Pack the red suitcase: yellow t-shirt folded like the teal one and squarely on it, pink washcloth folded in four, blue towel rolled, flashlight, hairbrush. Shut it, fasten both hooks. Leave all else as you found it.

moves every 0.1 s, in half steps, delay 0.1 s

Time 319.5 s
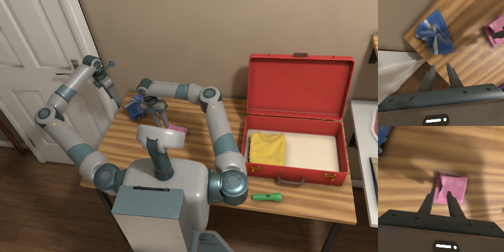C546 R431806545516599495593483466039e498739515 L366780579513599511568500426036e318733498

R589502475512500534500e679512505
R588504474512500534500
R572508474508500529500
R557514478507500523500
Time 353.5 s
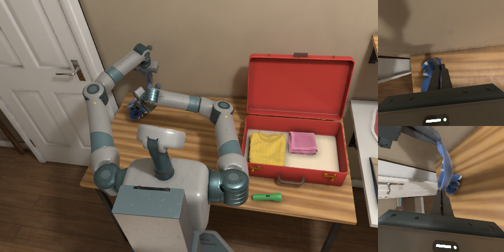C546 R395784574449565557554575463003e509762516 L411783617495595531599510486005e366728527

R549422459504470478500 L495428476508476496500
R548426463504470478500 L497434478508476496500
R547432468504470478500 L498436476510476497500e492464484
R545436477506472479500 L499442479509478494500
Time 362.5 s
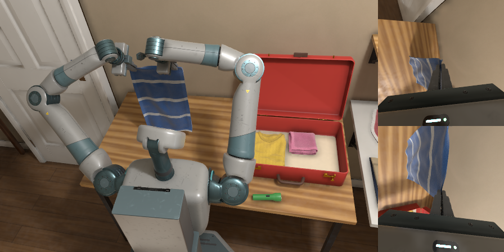C546 R461707537513578561516437576003e534673478 L414711547513578562516437576005e331695489

R492506408485500504500e501484478 L492510408484500505500e491484473
R492508414485500504500e501490486 L491512416485500504500e488478463
R492510424485500504500e500494490 L492514424485500504500e486480462
R494512432486500502500e500494493 L494516432486500502500
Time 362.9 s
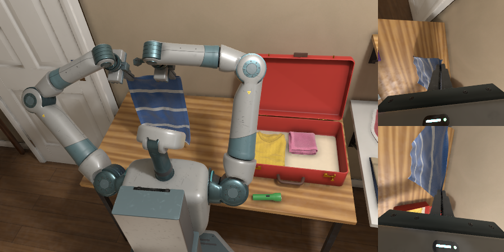C546 R460708522511583555517444581003e534669473 L412713532511583555518444581005e329692484

R495514446489500502500 L495518446
R499520464 L499522464493500502500
R503532490 L503534490
R506546512 L508546513
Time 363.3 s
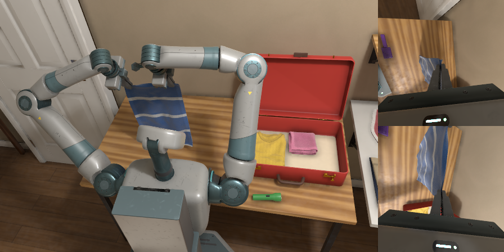C546 R459710513510586549518449584003e535668471 L411716522510586550518449584005e327691480

R511560536500500500500 L511562536500500500500
R513572550503500500500 L513572550501500498500
R514576558 L513574555504500498500
R514574558504500501500e515538536 L514572558
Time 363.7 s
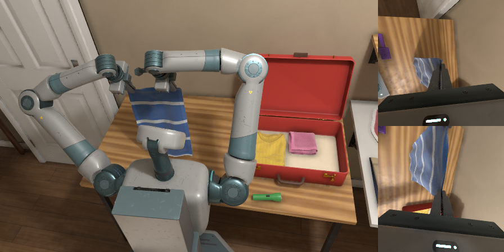C546 R460719517510586549518450585003e536672476 L412725527510586550518450584005e326694484

R516570562504500501500 L514568561506500499500
R516568565506500499500 L514568564506500499500
R518568569506500499500 L516568568507500498500
R517570573507500498500 L517568570507500498500
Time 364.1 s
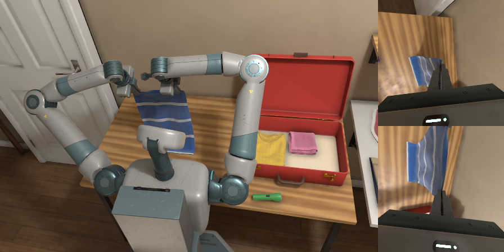C546 R462732528510585551518448583003e539678482 L414737537510585552518447583005e326701490

R518570576507500498500 L517568573507500498500
R518570579508500499500 L518568576507500500500
R520570580508500499500e512564547 L518568576508500499500
R520570580507500500500 L519568577508500499500
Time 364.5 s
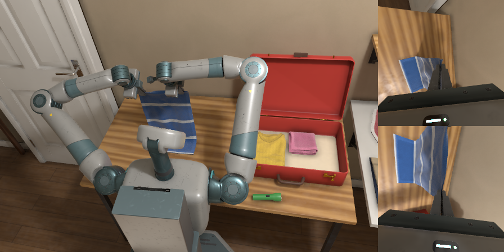C546 R464744541512583554517445581003e540686489 L416749550511583554517445581005e328708496

R520570580507500500500 L518568576508500499500
R518570579508500499500 L516568578507500498500
R516570578 L518568576507500498500
R518570576507500498500 L516568575507500498500
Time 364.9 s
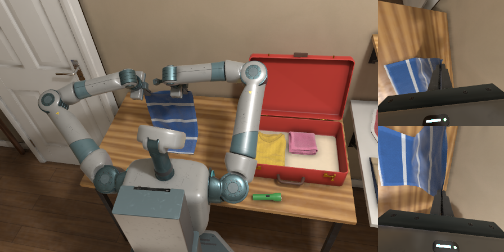C546 R467756554512581557517441579003e542696496 L419761563511581558517441579005e330715502

R518570576506500499500 L517570573507500500500e521542536
R519572575506498499500 L517572573507500500500e522540534
R518572576507498500500 L517572573506500499500e525540534
R518574576 L517572573507500498500e525546534
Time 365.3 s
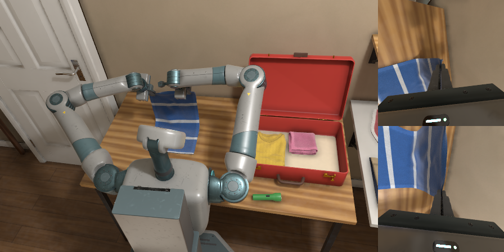C546 R470768568513579560517439578003e542706501 L422773576512579560516439577005e334722508

R518574576506500499500 L516572575e529546535
R516574575506500499500 L516572575506500499500
R517572573507500498500 L516572572506500499500
R518570569e487556523 L517570570507500498500
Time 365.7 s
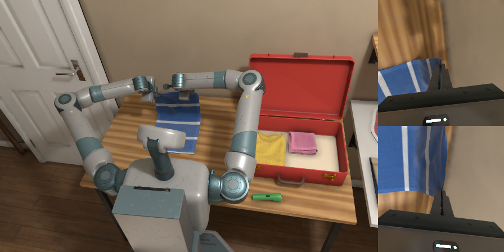C546 R472781581513578562516437576003e541715506 L425786589512578562516437576005e338729514

R516568565507500500500e487552520 L515568566507500498500
R514566561507500500500 L514566564508502499500
R512562554507500500500 L512562560
R513558550507500498500 L513560555507500500500e530544523
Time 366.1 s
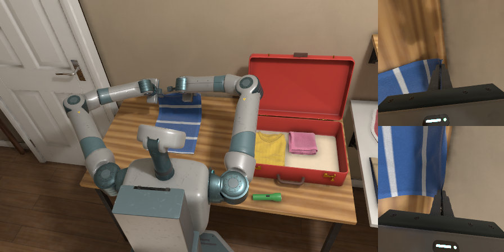C546 R475793592513576564516435574003e539724509 L427798601513576564515434574005e343737519

R512556544507500498500 L513554552507500498500e531538521
R509550537507500498500 L512550547507500498500
R507536523 L509534532506500499500
R503516512504500501500
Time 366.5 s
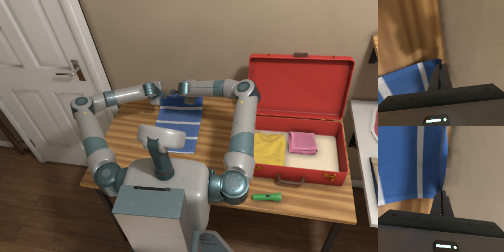C546 R477803601514574566515432572003e537732512 L429808610514573567515432572005e348743522

hold
hold
R502496497
hold
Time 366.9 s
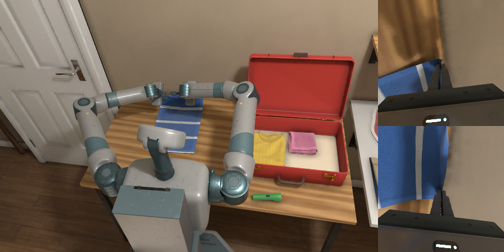C546 R477805602514572568515431571003e537734512 L429810612514572568515431571005e349745523

hold
hold
R499506484503498500500 L499502492506498499500
R496514472506496499500 L499506484508496499500e496524499
R496522462508494499500 L499510479508494499500e490536497
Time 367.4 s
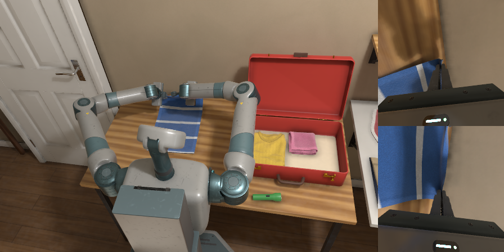C546 R477806601514572568515431570003e537734512 L429810612514572568515430570005e349745523

R495524464510494497500 L499510479508494499500e490544497
R497526468508496499500 L497512480508496499500e490544497
R497530470508498499500e503516502 L497516480508498499500e489544494
R498532473e503522502 L499518482507498498500e492544494
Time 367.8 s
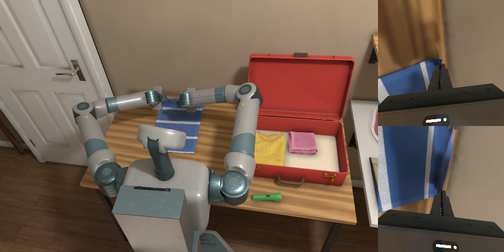C546 R476810596512568572512427567003e540736512 L429813609512568572512427567005e346751522

R498532476506498499500 L500520480507500498500e492548494
R499532479506500499500 L499520482506500499500e490546493
R499530484506500499500 L499520484506500499500e489544492
R500524487 L498516489
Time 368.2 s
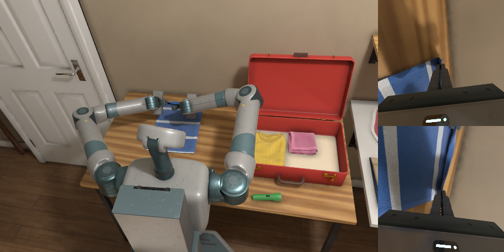C546 R475816592512566574511425565003e541739512 L428816606513566574511425565005e344758520

L500508493503500500500
hold
L502498497
hold
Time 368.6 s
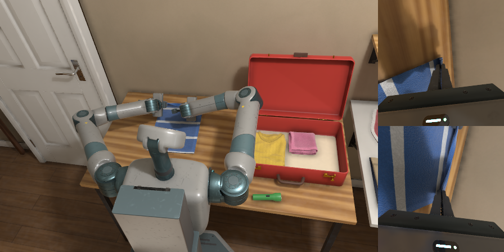C546 R475818591512565575511424564003e540741513 L428818605513565575511424564005e343762520

hold
hold
hold
R500496500 L500498500
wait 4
R500498493 L500498490
R500500487 L499498484e494514495
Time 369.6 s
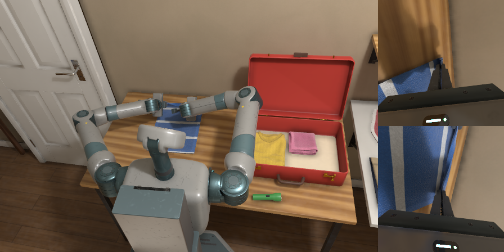C546 R475818592512565575511424564003e540741513 L428818605513565575511424564005e343762520

R501500486 L499498482e496526495
R501500486 L498496486500500500505e496528495
L500494493e498524496
L501494498500500500508e500522497
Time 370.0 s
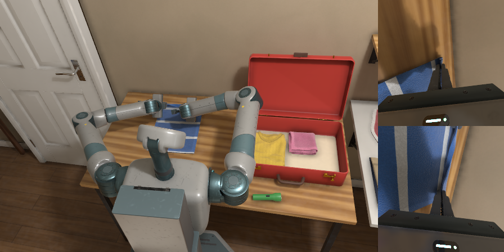C546 R475818590512565575511424564003e540741513 L428818603513565575511424564010e342764519

L503492502e507522500
L504492505500500500508e509520502
L504488508e510518503
L501490508500500500509e509520502
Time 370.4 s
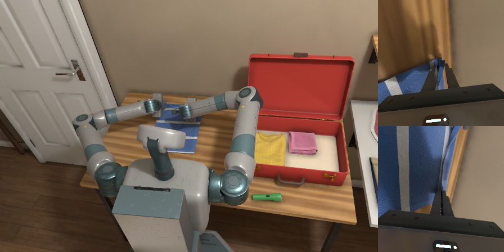C546 R475818589512565575511424564003e541741513 L428817603513565575511424564025e342768518

L502488507e509520502
L502490504e509518502
L501488498e507518500
L500490490499500502500e501514498
